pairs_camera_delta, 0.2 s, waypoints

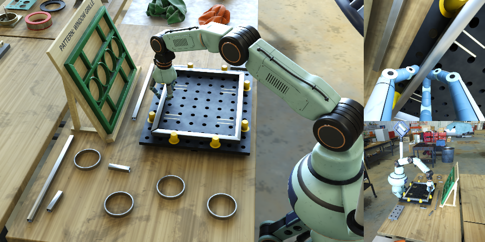R -67 -98 1673, 0 75 66, 99 8 -9, 12, tips 0 -20 145, 4 9 141, -6 9 141. Base. Camera 1098, -1 -75 -67

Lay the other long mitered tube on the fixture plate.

position x=+0 y=+2 z=+2 rotation rx=+0.0 ry=+0.0 rz=+0.1 grip=+9 thumb thumb_x=+0 thumb_y=+33 thumb_z=-21 index index_x=-24 index_y=-21 index_z=-24 middle middle_x=+25 middle_y=-20 middle_z=-24
